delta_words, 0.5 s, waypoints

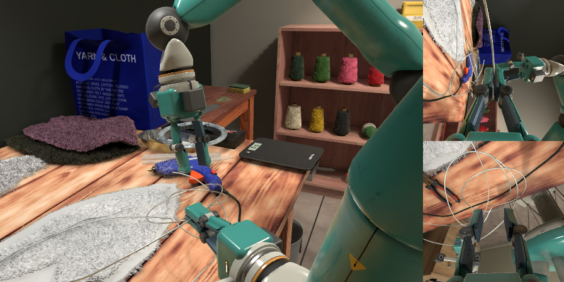R -39 269 577, 16 96 -21, 76 1 65, 32. L -28 288 430, -55 0 83, 0 -100 0, 1. Camera 446, -1 37 93, 100 2 0

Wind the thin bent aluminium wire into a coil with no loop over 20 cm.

R right 48 down 29 near 23 tipaway 2 cw 35 tipright 11 close 1 L right 0 tipaway 0 close 1
